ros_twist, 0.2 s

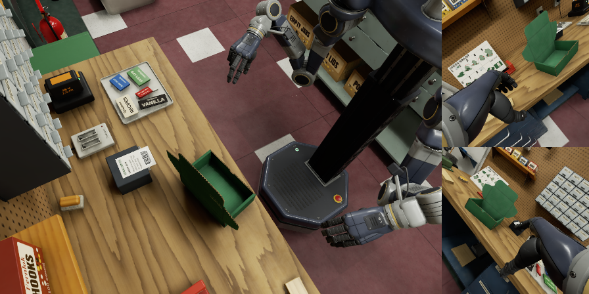R 368 -298 1064, 43 20 -88, 80 38 47, 96, tips 15 -12 123, 23 101 126, 6 106 126, -10 40 66, -21 39 60. L 445 274 1083, 13 -21 -97, -95 25 -18, 60, tips 15 -9 124, 21 -84 125, 4 -84 125, -13 -85 121, -28 -87 109. Base. Camera 853 261 1899, -29 -37 -88, -84 54 5

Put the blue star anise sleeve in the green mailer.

right_twist: {linear: {x: 0.009, y: -0.013, z: -0.007}, angular: {x: 0.02, y: 0.01, z: 0.00}}
right_gripper: {position: 0.096}
right_thumb: {thumb_x: 0.000, thumb_y: 0.000, thumb_z: 0.000}
right_index: {index_x: 0.000, index_y: 0.000, index_z: 0.000}
right_middle: {middle_x: 0.000, middle_y: 0.000, middle_z: 0.000}
right_ring: {ring_x: 0.000, ring_y: 0.005, ring_z: 0.001}
right_little: {little_x: 0.000, little_y: 0.000, little_z: 0.000}
left_twist: {linear: {x: 0.009, y: -0.014, z: -0.001}, angular: {x: 0.01, y: 0.00, z: 0.00}}
left_gripper: {position: 0.060}
left_thumb: {thumb_x: 0.000, thumb_y: 0.000, thumb_z: 0.000}
left_index: {index_x: 0.000, index_y: 0.000, index_z: 0.000}
left_middle: {middle_x: 0.000, middle_y: 0.000, middle_z: 0.000}
left_ring: {ring_x: 0.000, ring_y: 0.000, ring_z: 0.000}
left_little: {little_x: 0.000, little_y: 0.000, little_z: 0.000}
cmd_vel: {linear: {x: 0.121, y: -0.216}, angular: {z: 0.29}}
